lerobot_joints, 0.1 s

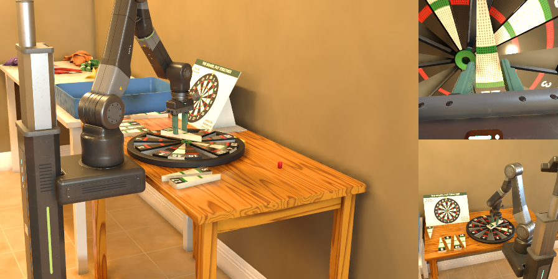R joints -28 29 112 -1 39 95, 405 109 93, 0 -1 -100, -92 -40 0, 40. Torso joints 446. Base. Camera -553 -1919 700, 45 85 -28, 88 -47 2
{"j1.pos": -28.2, "j2.pos": 29.1, "j3.pos": 111.6, "j4.pos": -0.8, "j5.pos": 39.5, "j6.pos": 95.4, "grip.pos": 36, "t1.pos": 446.1, "forward.pos": 0.0, "left.pos": 0.0, "turn_left.pos": 0.0}

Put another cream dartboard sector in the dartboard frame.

{"j1.pos": -33.8, "j2.pos": 31.8, "j3.pos": 106.5, "j4.pos": -0.4, "j5.pos": 41.6, "j6.pos": 108.7, "grip.pos": 27, "t1.pos": 446.1, "forward.pos": 0.0, "left.pos": 0.0, "turn_left.pos": 0.0}
